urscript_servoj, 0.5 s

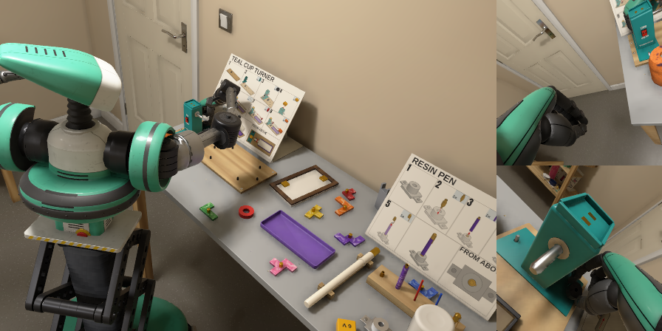R joints 86 32 -78 46 110 -63 -58, 675 -209 33, 2 1 -100, 47 88 2, 2, tips 4 37 124, 29 62 126, 6 45 70, -10 42 61, -21 41 55. L joints 113 65 -90 130 72 -74 56, 461 152 184, 1 0 -100, -98 21 -1, 0, tips 14 -44 124, 21 -54 126, 4 -53 125, -13 -51 122, -27 -53 109. Torso joints 223. Base. Camera -924 -569 1068, 79 8 -61, 15 -99 6
servoj([1.5070, 0.5668, -1.3539, 0.7994, 1.9173, -1.1047, -1.0089]) # right
rq_move(250) # right
set_thumb([0.004, 0.037, 0.124]) # right
set_index([0.029, 0.062, 0.126]) # right
set_middle([0.006, 0.045, 0.070]) # right
set_ring([-0.010, 0.042, 0.061]) # right
set_little([-0.021, 0.041, 0.055]) # right
servoj([1.9681, 1.1315, -1.5639, 2.2663, 1.2603, -1.2959, 0.9789]) # left
rq_move(255) # left
set_thumb([0.014, -0.044, 0.124]) # left
set_index([0.021, -0.054, 0.126]) # left
set_middle([0.004, -0.053, 0.125]) # left
set_ring([-0.013, -0.051, 0.122]) # left
set_little([-0.027, -0.053, 0.109]) # left
set_torso([0.223])
set_base([0.000, 0.000, 0.0000])

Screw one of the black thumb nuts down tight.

servoj([1.5068, 0.5685, -1.3537, 0.7994, 1.9169, -1.1053, -1.0096]) # right
rq_move(255) # right
set_thumb([0.021, 0.048, 0.120]) # right
set_index([0.020, 0.048, 0.120]) # right
set_middle([0.006, 0.045, 0.069]) # right
servoj([1.9685, 1.1308, -1.5637, 2.2669, 1.2603, -1.2968, 0.9800]) # left
set_thumb([0.015, -0.047, 0.123]) # left
set_index([0.020, -0.051, 0.125]) # left
set_middle([0.004, -0.052, 0.124]) # left
set_base([0.000, 0.000, -0.0003])
